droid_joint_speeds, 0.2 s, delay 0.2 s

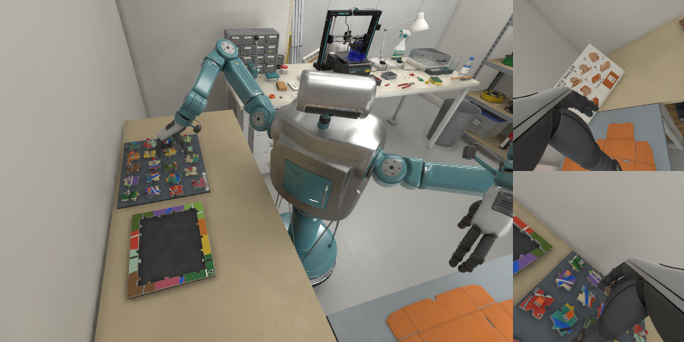R joints 40 127 -23 134 80 -60 82, 415 -459 953, 0 0 -100, 75 -66 0, 59, tips 15 -6 125, 15 93 126, 6 44 75. L joints 65 107 2 115 111 -96 25, 360 421 1127, 0 0 -100, -100 0 0, 96, tips 15 12 123, 21 -106 124, 4 -106 125. Torso joints 158. Base. Camera 863 223 1578, -62 -40 -68, -58 81 5

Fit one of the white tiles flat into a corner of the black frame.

[-0.37, -0.16, 0.28, -0.32, -0.03, -0.05, -0.05, 0.66, 0.000, 0.038, 0.001, 0.000, -0.038, 0.000, 0.000, 0.000, 0.000, 0.00, 0.00, 0.00, 0.00, 0.00, 0.00, 0.00, 0.00, 0.000, 0.000, 0.000, 0.000, 0.000, 0.000, 0.000, 0.000, 0.000, 0.000, 0.000, 0.000, 0.00]
